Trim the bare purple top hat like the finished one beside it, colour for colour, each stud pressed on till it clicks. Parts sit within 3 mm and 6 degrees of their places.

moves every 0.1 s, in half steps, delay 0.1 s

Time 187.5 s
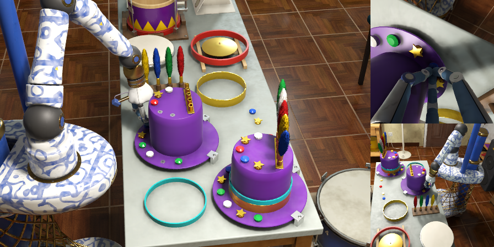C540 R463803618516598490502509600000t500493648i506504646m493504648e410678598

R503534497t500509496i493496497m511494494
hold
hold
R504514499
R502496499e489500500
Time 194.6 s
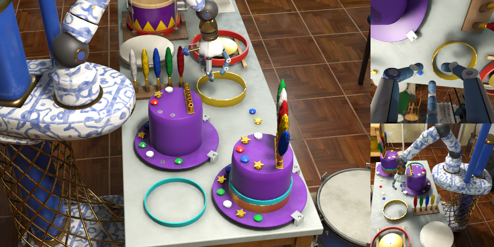C540 R524778649510600502527495596043t500470647i526515646m475515647e455661644

R589546452510512503500e580562475
R587548453509512501500e578564468
R587548453507512502500e574570465
R587548453508512503500e570578460
R583550455508512503500
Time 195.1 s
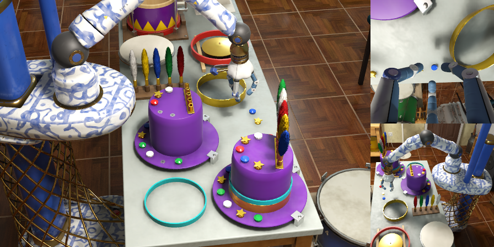C540 R548791636506599508538490592043t500471647i525514646m475514647e476679637

R573554461507510502500
R549550477504506500500
R526540490502504499500
R510522498
hold
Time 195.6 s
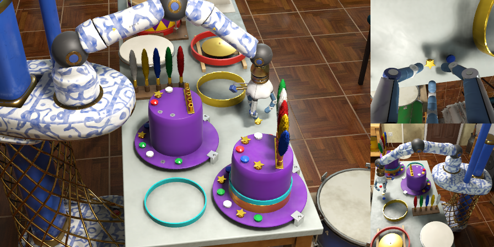C540 R561803629504599512544488589043t500471647i525514646m475514647e489698627

hold
hold
hold
hold
R500512500
R500526500
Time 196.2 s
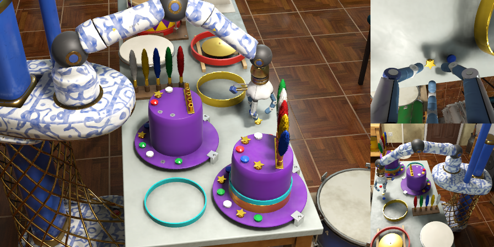C540 R562804629505599512544487589043t500471647i525514646m475514647e489699627

R500532500
R500530500
R498528501
R500524500
R500514500
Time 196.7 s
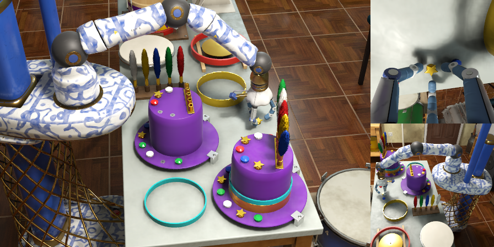C540 R562811629505599512544487589043t500471647i525514646m475514647e491704627

hold
hold
Rt500502500i498499500m503499500
Rt500507500i493496500m507496500
Ri495497500m505497500
Rt500503499i495497498m505497498
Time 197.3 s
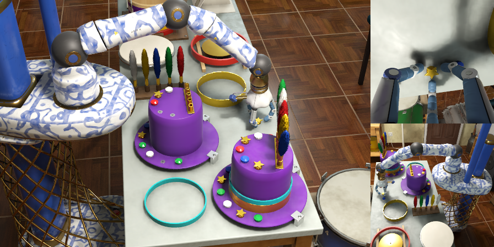C540 R562813629505599511544487589038t500473646i524513647m477513647e491705627

Rt500504499i494497498m506496498
Ri494497498
hold
hold
Ri497498499m504498498
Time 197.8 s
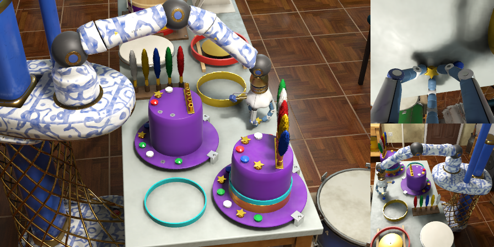C540 R562813629505599512544487589027t500478646i518510646m482510646e491705627

Rt500503499
hold
R499496498
R499480498
R495458493
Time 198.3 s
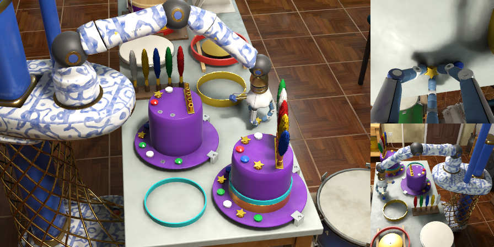C540 R561813629505599512544487589026t500478646i518510646m482510646e491705627

R484444474e487446499
R470440450e482430488
R457450429502498499500e482428475
R447464413e483432462
R443474409500498500500
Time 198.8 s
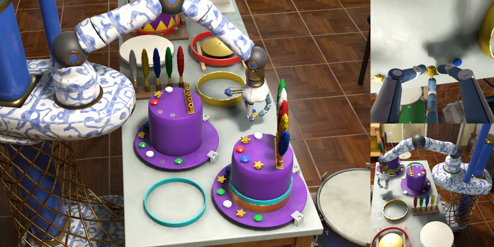C540 R556800620506599513544486589026t500478646i518510646m482510646e487690624

R441478409
R438480408501496502500
R437480409
R434484412e479462452
R430488414500498500500i497497499m503498499e478466455
